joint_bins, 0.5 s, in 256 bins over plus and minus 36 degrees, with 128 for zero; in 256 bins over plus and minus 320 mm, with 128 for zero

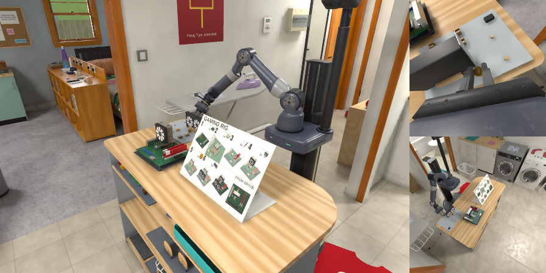R joints 72 59 73 65 43 72, 381 -531 59, 70 -14 -70, -20 -98 0, 20. Torso joints 521. Base. Camera 1287 820 666, -54 -73 -42, -80 60 -2

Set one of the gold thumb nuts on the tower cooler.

124 94 127 98 145 171 34 128 128 128 128
